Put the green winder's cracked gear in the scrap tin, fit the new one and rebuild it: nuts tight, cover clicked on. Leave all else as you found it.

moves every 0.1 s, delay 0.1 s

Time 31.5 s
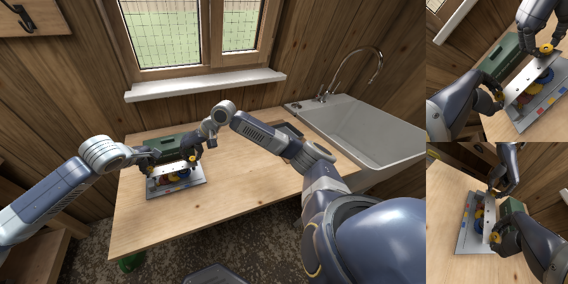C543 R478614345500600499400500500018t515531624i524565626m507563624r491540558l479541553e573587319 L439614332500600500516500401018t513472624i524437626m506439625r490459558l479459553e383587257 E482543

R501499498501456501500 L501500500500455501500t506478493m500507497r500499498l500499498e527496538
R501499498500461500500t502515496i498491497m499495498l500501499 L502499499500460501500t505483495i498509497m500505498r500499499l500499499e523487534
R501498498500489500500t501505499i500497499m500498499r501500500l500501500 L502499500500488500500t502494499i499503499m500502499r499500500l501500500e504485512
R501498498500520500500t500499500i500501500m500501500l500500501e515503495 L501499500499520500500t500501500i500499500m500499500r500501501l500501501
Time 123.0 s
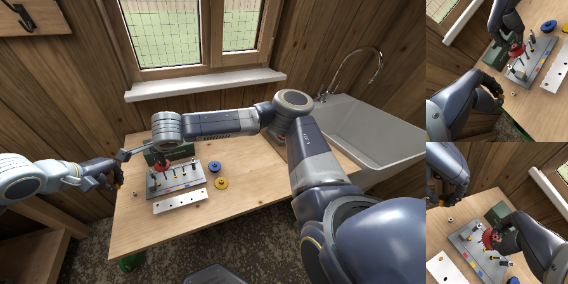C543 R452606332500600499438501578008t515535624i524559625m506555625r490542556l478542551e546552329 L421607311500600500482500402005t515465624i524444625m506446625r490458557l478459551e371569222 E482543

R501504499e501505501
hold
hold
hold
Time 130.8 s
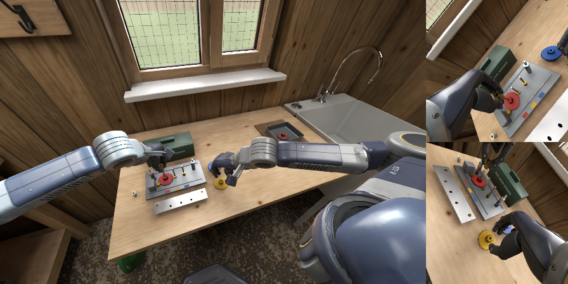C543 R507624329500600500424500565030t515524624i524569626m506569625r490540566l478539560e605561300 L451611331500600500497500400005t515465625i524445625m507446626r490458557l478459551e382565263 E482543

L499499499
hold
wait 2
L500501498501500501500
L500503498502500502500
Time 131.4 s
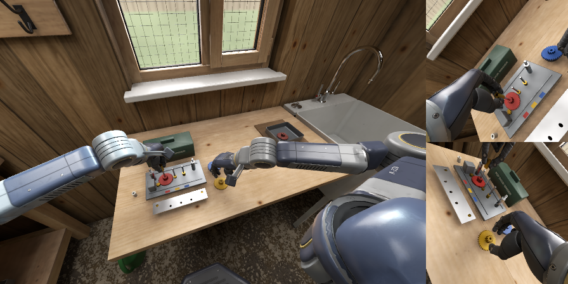C543 R507624329500600500424500565030t515524624i524569626m506569625r490540566l478539560e605561300 L450610331500600500497500400005t515465625i524445625m507446626r490458557l478459551e382565263 E482543

L500505499
L500505499
L500505499
L500505499
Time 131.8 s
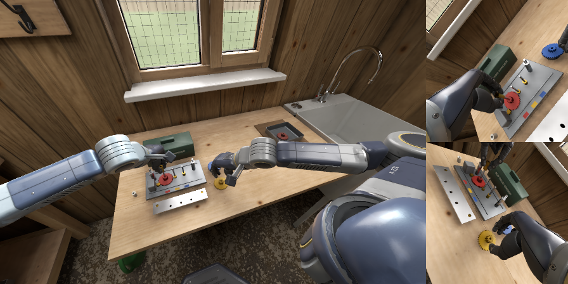C543 R507624329500600500424500565030t515524624i524569626m506569625r490540566l478539560e605561300 L450612331498600502497501400005t515465625i524445625m507446626r490458557l478459551e382566263 E482543

L500505499
L500505499
L500505498
L500505498
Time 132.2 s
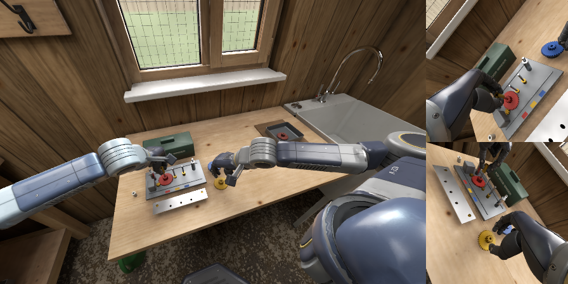C543 R507624329500600500424500565030t515524624i524569626m506569625r490540566l478539560e605561300 L450615331499600502497502400005t515465625i524445625m507446626r490458557l478459551e382568263 E482543

L500505499
L500505499
L500505499
L500505499
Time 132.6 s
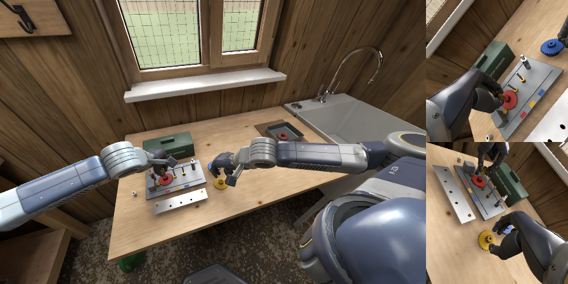C543 R507624329500600500424500565030t515524624i524569626m506569625r490540566l478539560e605561300 L451618331499600502497501400005t515465625i524445625m507446626r490458557l478459551e382569263 E482543

L500505499
L500504499
L500504499
L499505499
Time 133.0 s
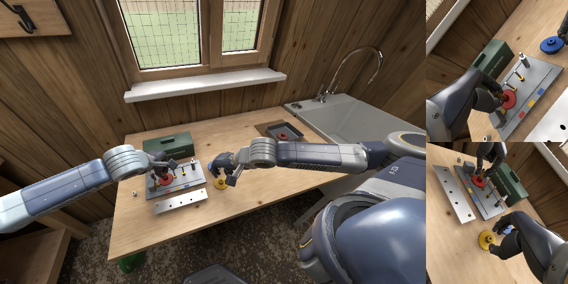C543 R507624329500600500424500565030t515524624i524569626m506569625r490540566l478539560e605561300 L451620331498600501497501400005t515465625i524445625m507446626r490458557l478459551e382571263 E482543

L499504499
L500501499
hold
Li499505498m499502498
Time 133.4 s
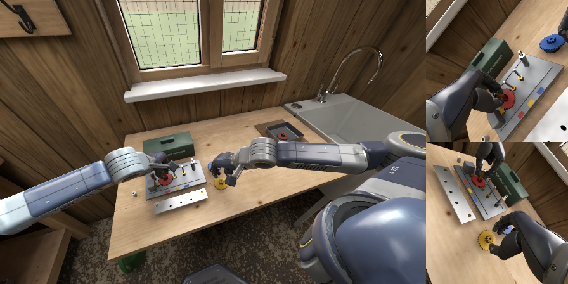C543 R507624329500600500424500565030t515524624i524569626m506569625r490540566l478539560e605561300 L450622331499600502497502400005t515465625i524445625m507446626r490458557l478459551e382572262 E482543

hold
R500504499
R499511498
R499513498 Lm500501500
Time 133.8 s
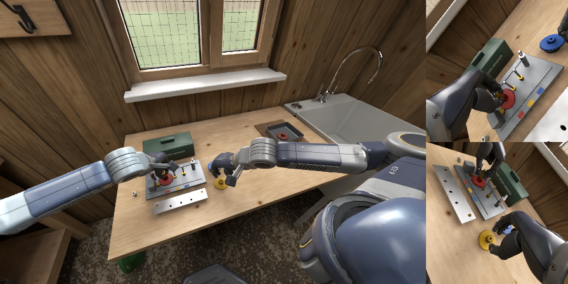C543 R507625329500600500424500564030t515524624i524569626m506569625r490540566l478539560e605562300 L451622331499600502497502400005t515465625i524444625m506446625r490458557l478459551e382572262 E482543

R500511498i500499500m500499500
R500506499t500508500i500490500m500491500
R500503499t500511500i500488500m500488500
Rt500511501i500494500
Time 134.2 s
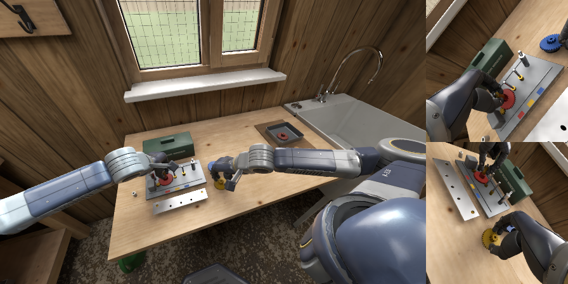C543 R507630329500600500424500565027t515526624i524567626m506567625r490540566l478539560e604566300 L451622331499600502497501400005t515465624i524444625m506446625r490458557l478459551e382572262 E482543

Rt500503500i500495499
Rt500500499m500499499
Rt501504497i499494498m500498498r500500498l501501499
Rt501510497i499493498m500496498r500500497l501500497
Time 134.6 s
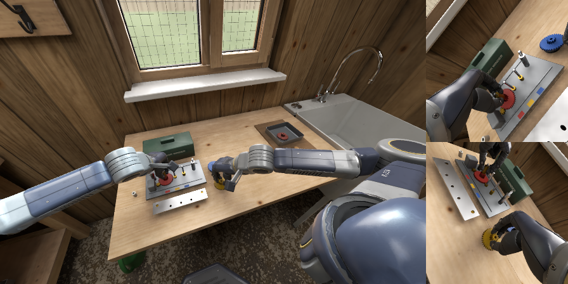C543 R507630329500600500424500565011t515532625i524559626m506558625r490540566l478539560e604566300 L451622331499600502497502400005t515465624i524444625m506446625r490458557l478459551e382572262 E482543

Rt501512496m500496498 Lt501497499i499502499m500501500
Rt501511497r500500497l501500497 L500500499t500501500i500499500m500499500
R499488500i498493498m500495498r500500497l501500497 Lt500502500i500498500m500498500
R498472500t502510497e500478503 Lt500503500i500497500m500497500
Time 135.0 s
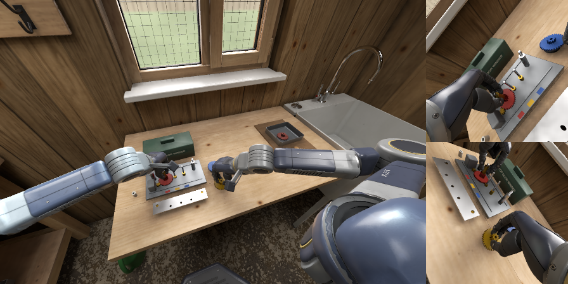C543 R507630329500600500424500565008t515534623i525558625m506557624r490540563l479539557e604566300 L451622331499600502497502400006t515466625i524443625m506445625r490458557l478459551e382572262 E482543

R488464500501501500500t502511497i498492497r500500497l500500498e491474512 L499489499t500504500i500496500m500496500e500500500
R473464501500503500500e477479526 L499474498t500508500i500491500m500490500r500501502l500501502e498483501
R461472503500504500500r500501497l500500498e463485537 L497463497t500505500r500503503e496473501
R453481505500505500500t502513496l500501498e453489540 L492459495500501500500r500501506l500502505e496476494
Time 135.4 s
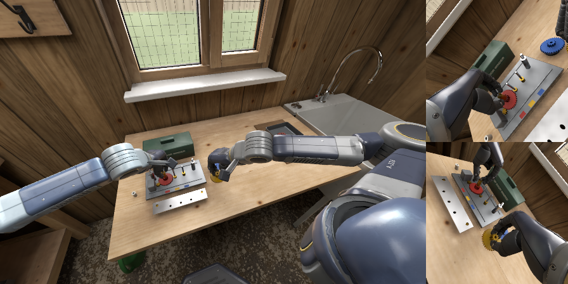C543 R501616330500600500425500566008t515534624i524558625m506557624r490540560l479539554e599557306 L450616331499600502497502400016t515471625i524439625m506440625r490458557l478459552e382569263 E482543

R450486505500506500500r500501498e446493538 L481472488500504500500r500501504l500500504
R449488504500507500500l500501499e444495533 L465493479499508499500m501499500r500500503l501500503
R449488504501506500500r499501499l500501499e443494526 L457509474499510499500r500500502l501500502
R449488504501506500500e443492519 L457517474499510499500r500500502
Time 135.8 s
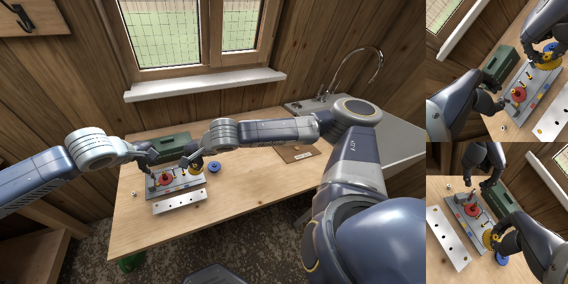C543 R482610332500600500430500572008t515534624i524558625m506557624r490541557l479540552e576553322 L444605327498600501492501400025t515474625i524433625m506434625r490460562l478460556e376563252 E482543

R458496503500505500500e453499513 L465523479499509499500r500500502l500500502
R472508502500503501500r500501499l500501499e468505507 L475528485500506500500r500500502l500500502
R487512502501502501500 L486530491r500500502
R497506501 L495529495
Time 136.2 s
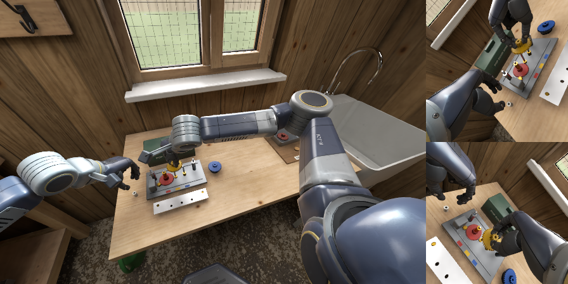C543 R462609334500600500437500578008t515534624i524558625m506557624r490542557l478541551e557552329 L426615317500600500478501402025t515474625i524433625m507433625r490460565l478460559e372572230 E482543

L499521498
hold
hold
R501499499 L501499499
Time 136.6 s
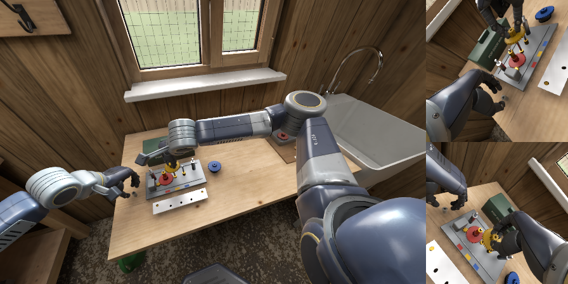C543 R460610334500600500438500578008t515534624i524558625m506557624r490542556l478542551e555552329 L424624316500600500478500403025t515474625i524433625m507433625r490460566l479461560e372578227 E482543

L501499499500501500500
hold
hold
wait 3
L502500500
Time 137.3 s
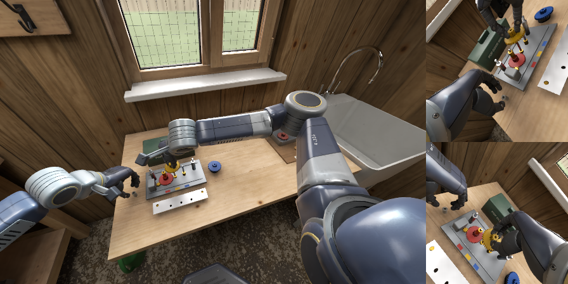C543 R460610334500600501437500578008t515534624i524558625m506557624r490542556l478542551e555552329 L424624316500600500477500403025t515474625i524433625m507433625r490460566l479461560e372578226 E482543

R502499499
hold
Rt503512496r500501500
hold
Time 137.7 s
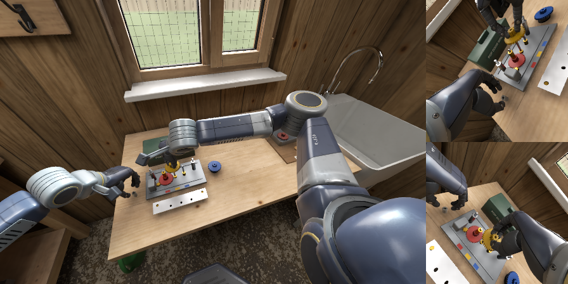C543 R460610334500600501437499578008t515534624i524558625m506557624r490542556l478542551e555552329 L424624316500600500477500403025t515474625i524433625m507433625r490460566l479461560e372578227 E482543

hold
R501502499500500502500
R502503499501500504500
R503504499501500503500
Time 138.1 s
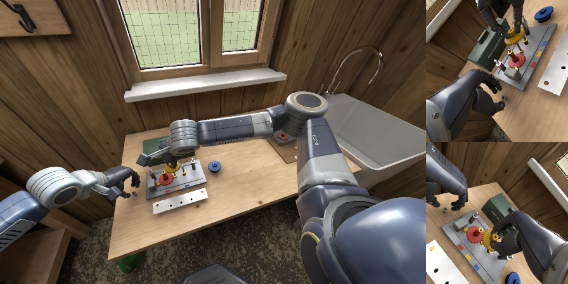C543 R460610334498600501437498578008t516534624i524558625m507557624r490543556l478542551e556553329 L424624316500600500477500403025t515474625i524433625m507433625r490460566l479461560e372578227 E482543

R502505499 L501499499
R500505499
R500505499
R501506499
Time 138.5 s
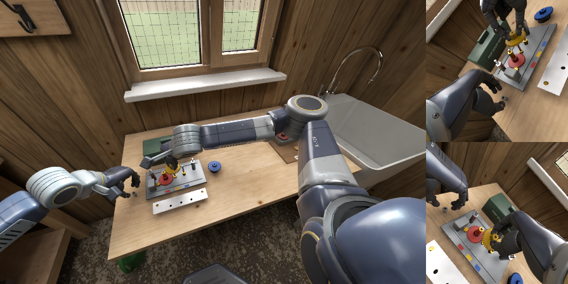C543 R460612334496600501437496578008t516534624i524558625m506557624r490543556l478542551e557555329 L424624316500600500477500403025t515474625i524433625m507433625r490460566l479461560e372578227 E482543

R501506499
R501505499
R501505499
R501505499
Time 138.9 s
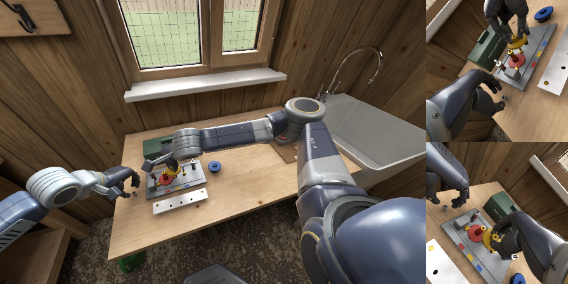C543 R461615334496600501437496578008t516534624i524558625m506557624r490543556l478542551e557557329 L424624316500600500477500403025t515474625i524433625m507433625r490460566l479461560e372578227 E482543

R501505499
R501505499
R501505499
R501505499
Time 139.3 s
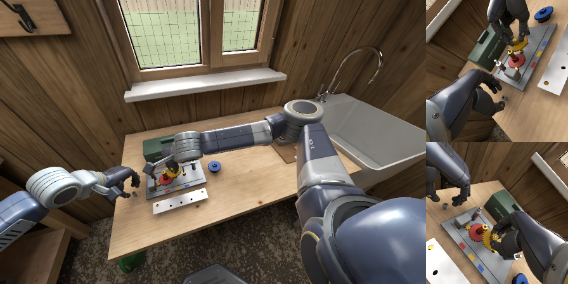C543 R461618334496600501437496578008t516534624i524558625m506557624r490543556l478542551e557558329 L424624316500600500477500403025t515474625i524433625m507433625r490460566l479461560e372578227 E482543

R501505499
R501504499e499499500
R501504499
R501505499
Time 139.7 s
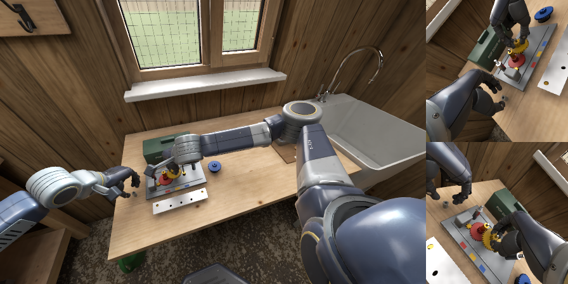C543 R460620334496600501437497578008t516534624i524558625m506557624r490543556l478542551e556559329 L424624316500600500477500403025t515474625i524433625m507433625r490460566l479461560e372578227 E482543

R501505499
R501505499
R501505499
R501505499
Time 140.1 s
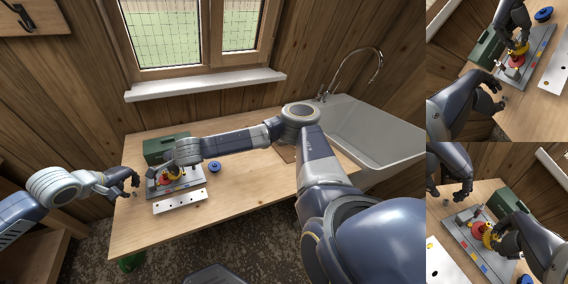C543 R461623334496600501437497578008t516534624i524558625m506557624r490543556l478542551e556560329 L424624316500600500477500403025t515474625i524433625m507433625r490460566l479461560e372578227 E482543

R501504499
R501502499
hold
hold
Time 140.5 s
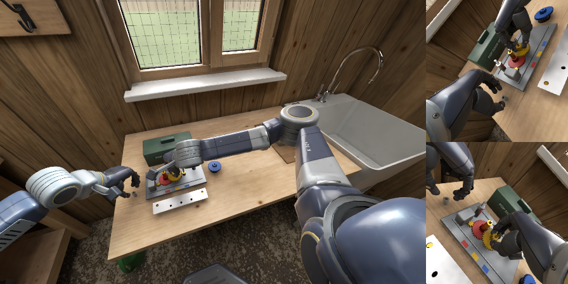C543 R460624334496600501437497578008t516534624i524558625m506557624r490543556l478542551e556562329 L424624316500600500477500403025t515474625i524433625m507433625r490460566l479461560e372578227 E482543

L501507499
L500515499
L500514499
L501510498t500495500i500504500m500504500
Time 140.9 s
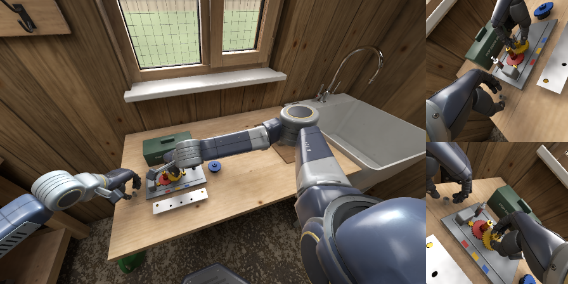C543 R460624334496600501437497578008t516534624i524558625m506557624r490543556l478542551e556562329 L424628316500600500477500403025t515474625i524433625m507433625r490460566l479461560e372580226 E482543

Rt501512496i498491497 L501505499t500494500i500505500m500505500
Li500505500m500505500
L501500499t500495500i500505500m500505500
Lt500495500i500505500m500505500
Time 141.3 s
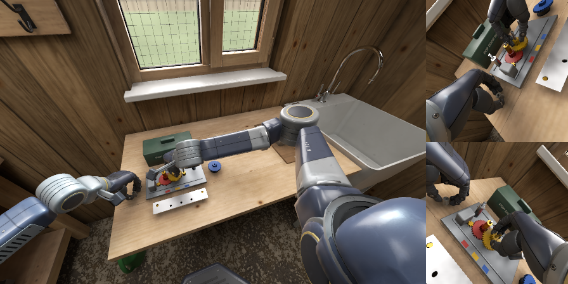C543 R461624334496600501437497578008t516534623i524558625m506557624r490543556l478542551e556562329 L424631316500600500477500403016t515469625i524438625m507438625r490460566l479461560e373582226 E482543

Lt500495500i500505500m500505500
Lt500495500i500506500m500505500
Lt500500499i500502500m500506500
Lt500495498i499502499m499502499
